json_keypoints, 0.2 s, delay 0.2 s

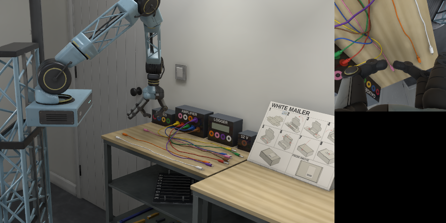R 450 461 112, -3 1 -100, -98 -22 3, 13, tips 0 -19 158, 30 123 159, 0 17 160, -30 122 160. Base. Camera 548 -1797 757, -1 97 -26, 100 1 1
{"arm": {"points": [453.9, 460.4, 232.0, 465.9, 464.8, 111.5, 434.0, 457.8, 112.5], "thumb": [0.0, -19.1, 158.0], "index": [30.3, 123.1, 158.5], "middle": [0.0, 16.9, 159.9], "ring": [-30.3, 121.9, 159.5]}, "base": [0.0, 0.0, 0.000]}

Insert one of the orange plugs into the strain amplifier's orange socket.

{"arm": {"points": [361.5, 467.5, 215.5, 370.7, 475.2, 95.0, 344.7, 455.4, 96.1], "thumb": [0.0, -19.7, 157.8], "index": [30.3, 125.1, 156.5], "middle": [0.0, 16.8, 160.0], "ring": [-30.3, 125.6, 155.8]}, "base": [-0.1, 0.0, 0.000]}
